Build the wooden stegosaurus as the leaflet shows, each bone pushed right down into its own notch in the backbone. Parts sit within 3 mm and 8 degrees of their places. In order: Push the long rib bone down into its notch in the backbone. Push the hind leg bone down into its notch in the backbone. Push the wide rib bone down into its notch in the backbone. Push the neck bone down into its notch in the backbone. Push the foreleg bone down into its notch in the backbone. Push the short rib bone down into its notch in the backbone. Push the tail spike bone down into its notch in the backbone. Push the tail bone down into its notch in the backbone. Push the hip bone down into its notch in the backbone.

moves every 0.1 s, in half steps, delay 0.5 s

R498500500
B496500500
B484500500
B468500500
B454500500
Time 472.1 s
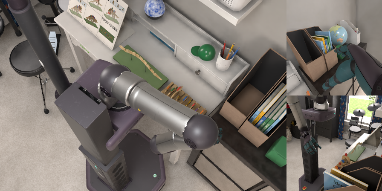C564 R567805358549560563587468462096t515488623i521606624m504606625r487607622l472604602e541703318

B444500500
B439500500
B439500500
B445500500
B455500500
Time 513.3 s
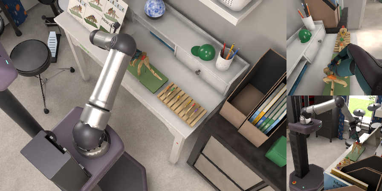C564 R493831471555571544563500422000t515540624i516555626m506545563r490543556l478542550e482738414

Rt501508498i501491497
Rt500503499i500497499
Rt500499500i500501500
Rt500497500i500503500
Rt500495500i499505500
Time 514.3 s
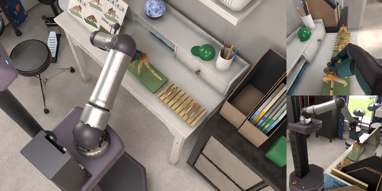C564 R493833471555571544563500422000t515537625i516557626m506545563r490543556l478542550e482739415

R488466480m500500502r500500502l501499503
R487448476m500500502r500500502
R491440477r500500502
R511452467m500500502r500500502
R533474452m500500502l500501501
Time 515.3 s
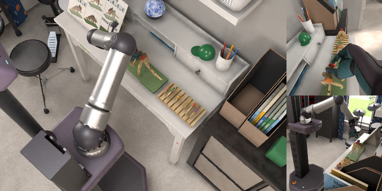C564 R493823465555571544563501422004t515533625i516561626m506544572r490541565l479539559e484730410

R589544398500502498500
R588546396500502498500
R588546396
R588546396
R589546398e555516458
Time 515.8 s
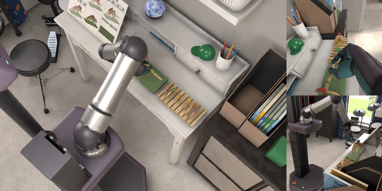C564 R510830446555570545563500422004t515533625i516561626m506544574r490541566l479539560e494727401

R585548407
R577552418502500500500
R560552446
R541550473
R523534491
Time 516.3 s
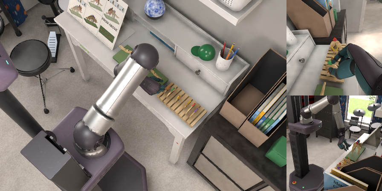C564 R528840426556569545562500422004t515533625i516561626m506544574r490541566l479539560e504728394

R510518498
hold
hold
hold
hold
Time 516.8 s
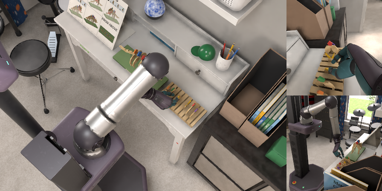C564 R539850415556569545562500422004t515533625i516561626m506544574r490541566l479539560e512735390

hold
R498500500
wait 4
R508510507500502498500
R517522513
R522532518
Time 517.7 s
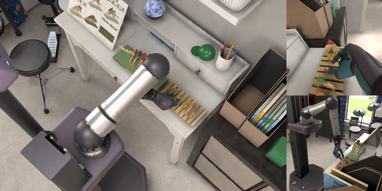C564 R540851415557569545562500422004t515533625i516561626m506544574r490541566l479539560e512736391

R522532518
R517528515
R515522511
R509514506
hold
hold
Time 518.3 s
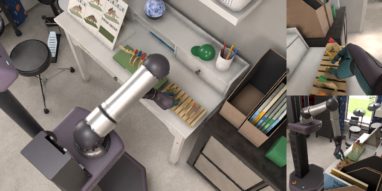C564 R542855418558569545562499421004t515533625i516561626m506544574r490541566l479539560e513740393

hold
Rt499506500i500494500
hold
Rt500506500i501494500
Rt500506499i501494499
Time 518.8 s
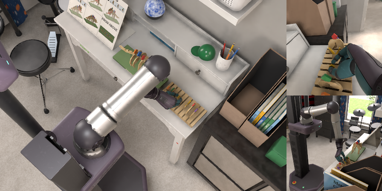C564 R545858420558569545562499421004t515533625i516561626m506544574r490541566l479539560e513743394

R500496498t501503499i501496499
R500490498t501507497i501492497m500500499r500500499l500500499
R500480498t501511496i502489496m500500497r500500497l500500497
R500466500t501513495i502488495l501500497
R500452500t501512496m500500497r500500497
R498436498m500500497r500500497l501501498
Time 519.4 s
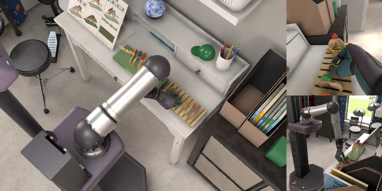C564 R545858420558569545562499421000t515538625i516555626m506544574r490541566l479539560e513743394

R498424498m500500497l500500498
R498424498m500500497r500500497l500500498
R500432500m500500497r500500497l500500498
R500456498
Rt502512496m500500497r500501497l500501498
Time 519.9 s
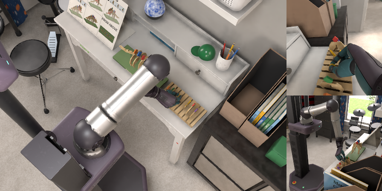C564 R545853420557569545562499421000t515539624i517554625m506544571r490540563l479539557e512737391

R500492498
hold
Rm500501498r500501499l500501498
hold
R496488501
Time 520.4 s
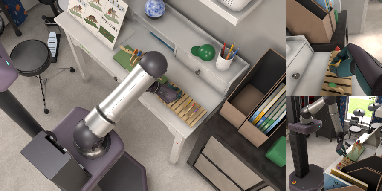C564 R544840420557569545562499421000t515539624i517554625m507544566r490540559l479540554e509726387

R489466506r499501499e493478487
R472448524
R449442548
R427446570
R410454586
R403456592
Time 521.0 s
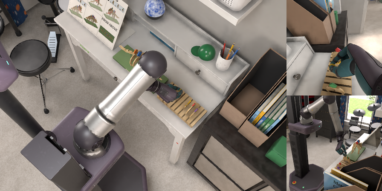C564 R544839420558569544562499421000t515539624i517554625m507545563r490542557l478542551e509725386

R401458592
R401458592500502502500
R401460592
R401460592
R401460592e453520547
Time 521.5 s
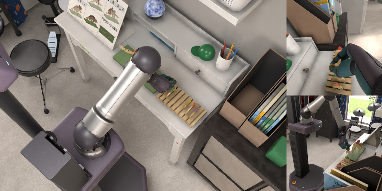C564 R532828432558569545562499421000t515539624i517554625m507545563r489543556l478542551e500720390

R403458592
R403460592
R403460592
R403458592502502502500
R403462592
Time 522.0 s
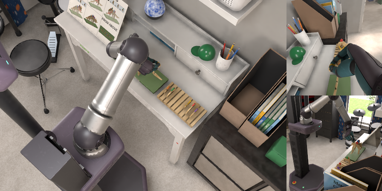C564 R512820452557569544561500421000t515539624i517554625m507545563r489543556l478542551e490721400

R402464590
R409482584t503512496i501489496
R419504574
R437540558
R455574540
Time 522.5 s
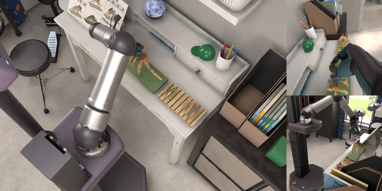C564 R492812472557569544560500420000t515539624i517554625m507545563r489543556l478542551e478727410

R472604524
R488620511
R496620501
R499608496
R499586496500500502500
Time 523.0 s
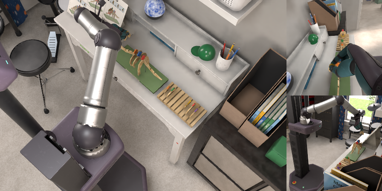C564 R476812488557570543560501420000t515539624i516554625m507545563r489543556l478542551e465740420

R499566496
R500542498
R501522496
hold
R501500496
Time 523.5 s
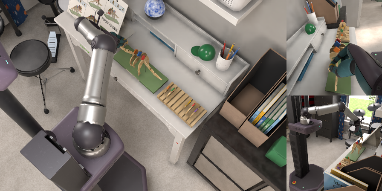C564 R473835491558569544560501420000t515539624i516554625m507545563r489543556l478542551e461756425

hold
R500498498
hold
R500504498
R502510498
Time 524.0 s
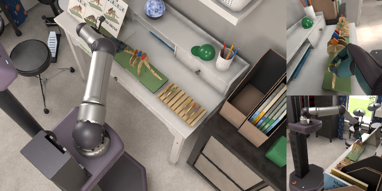C564 R473843490557570543560501420000t515539624i516554625m507545563r489543556l478542551e460760425

R502516498
R502518498
R499516496
R500514498
R500512498
R502514498
R501514496
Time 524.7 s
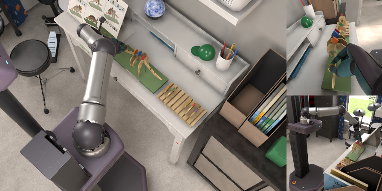C564 R473845491557570543560501420000t515539624i516554625m507545563r489543556l478542551e460761426

R499512496
R500508498
hold
hold
hold
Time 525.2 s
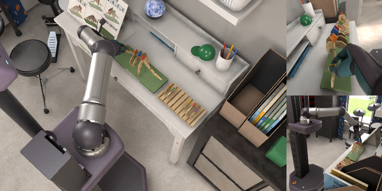C564 R474849491557570543560501420000t515539624i516554625m507545563r489543556l478542551e459764426

Rt501506498i501495498
Rt500499500i500499500
Rt500498500i500502500
Rt500496500i499505500
Rt500495500i499508500m500500502r500499502l500499501
Ri499509500m500500504r501497503l501498505
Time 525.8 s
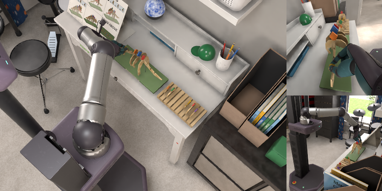C564 R473849491557570543560501420000t515539624i516554625m507545563r489543556l478542551e459765426

Rt500498500i498509501m500499504r500498506l500499504
Ri498510502m500499507r500499504l501498504
R498492490i498510502m500500504l501499505
R490478484i498511503m500501504r500500502l501499504
R486450481i498511503m500500502r500500502
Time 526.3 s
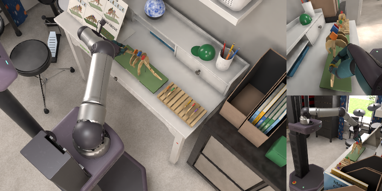C564 R473849491557570544560501420001t515534624i516555624m507545564r490542557l478541551e459765426

R484416481i498509502m499500502r500500502
R492394481502500502500i500499500r500500502l500500501
R504386479i501495499m500500502r500500502
R525400464502500502500i501494499r500500502
R548422445502500502500
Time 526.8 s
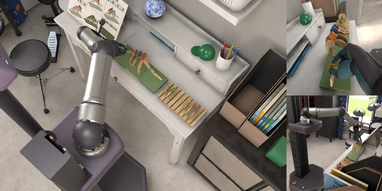C564 R472848490557570543560501420006t515533624i515562625m507545571r490540563l479539558e459762426

R571452422502500502500i500498500
R587478406502500502500
R595496398503500504500m500499500
R597506396503500504500
R598508394503500504500
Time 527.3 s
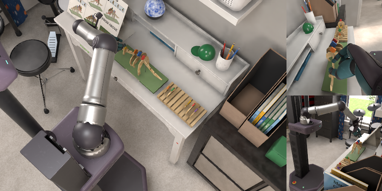C564 R473828485556570545560503420006t515533624i515562626m507544574r490540565l478539560e466744421

R598510394503500504500
R598510394503500504500
R598512394503500505500e568460433
R598512394503498505500e565464429
R598512394e561466428
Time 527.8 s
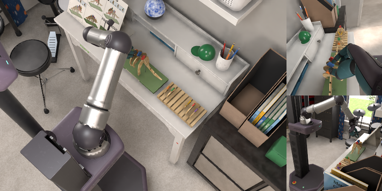C564 R490825467555570547561505421004t515533624i515561626m507543574r490540566l478539560e482730410

R598510394505498503500e554466427
R598510394505500503500
R598510394505500503500
R598512394503500504500
R596512392503500504500
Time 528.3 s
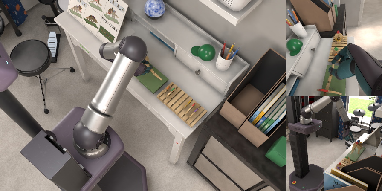C564 R510827445552570549561509421004t515533624i515561626m507543574r490540566l478539560e496721396

R596510394503500504500
R596510394503498504500e538484417
R598510394
R594514401503500504500
R586520413
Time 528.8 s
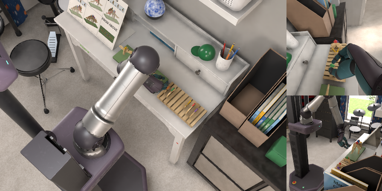C564 R530830424550570551561513422004t515533624i515561626m507543574r490540566l478539560e505715381

R568528437
R550536465
R528532488
R512522499
hold
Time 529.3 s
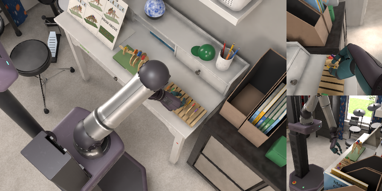C564 R549833403548570553562516423004t515533624i515561626m507543574r490540566l478539560e511713365

hold
hold
hold
R506510509500498500500
R512522518
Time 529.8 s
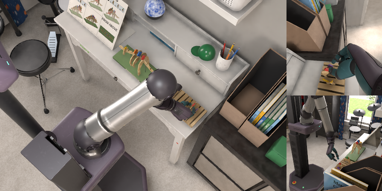C564 R558839397548570553561516423004t515533624i515561626m507543574r490540566l478539560e516717363

R517532523
R517532523
R514528519
R510522516
hold
hold
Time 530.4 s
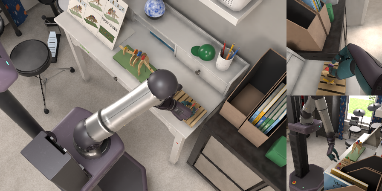C564 R559841399548570553562516423004t515533624i515561626m507543574r490540566l478539560e518721365

R500500500
hold
hold
Rt500505500i500494500
hold
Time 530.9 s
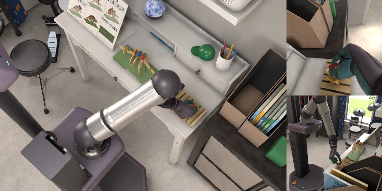C564 R562846403548570553562516423004t515533624i515561626m507543574r490540566l478539560e520725367

Rt500505500i501494500
Rt500505500i501493499
Rt501503499i501496499
Rt501507497i501492497m500500498r500500498l501501498
Rt501511495i502489495m500500497r500500497
Rm500500497l501500497
R500492498t501512496m500500497r500500497l501500497
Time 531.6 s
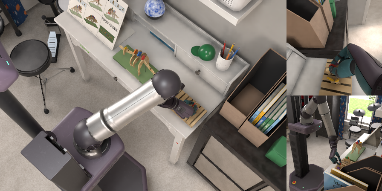C564 R562846403548570553562516423000t515537625i516555626m507543574r490540566l478539560e520725367

R502482498t501511497m500500497r500500497
R503462495m500500497l500500498
R505438493m500500497r500500497l500500498
R506422491
R506416491m500500497r500501497l500501498e456432466
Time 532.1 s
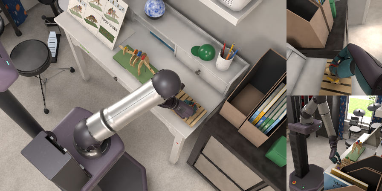C564 R562846403548570553562516423000t515538624i517553625m507543571r490540563l479539557e520725367

R507432492e465446471
R505458495m500500497r500501498l500501498e479468480
R501482496
hold
Rm500501499r500501499l500501499
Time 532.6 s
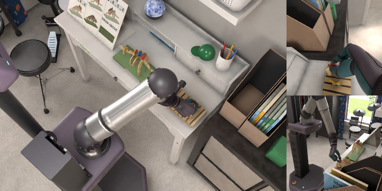C564 R563836402548570553562516423000t515538624i517553625m507543567r490540559l479540554e514715363

hold
R500496498
R500478498m500501499r499502499
R496460503500500498500
R477452519
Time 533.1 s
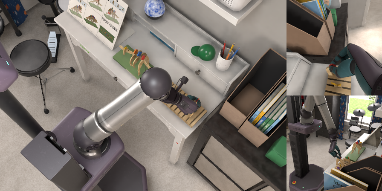C564 R563829401548570553562516423000t515538624i517553625m507544563r490542556l478541551e511711361

R456456542
R430464566498500498500
R413468582
R403470592498500498500
R399472595498500498500
R397472595498500498500e468504554
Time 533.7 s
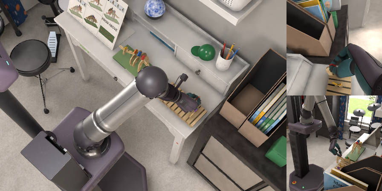C564 R561823404548570553562516423000t515538624i517553625m507545562r490543556l478542551e506706361

R397472595497500496500e471508555
R397470595
R399470595497500496500
R399470595
R399472595497500496500
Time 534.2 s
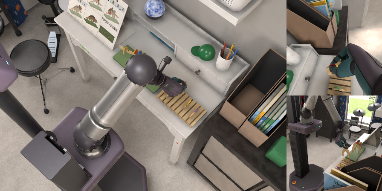C564 R543817422549570552562513423000t515538624i517553625m507545562r490543556l478542551e498704371

R399472595497500496500
R399472595497502496500
R399470595497502496500
R399470595497500496500
R399470593
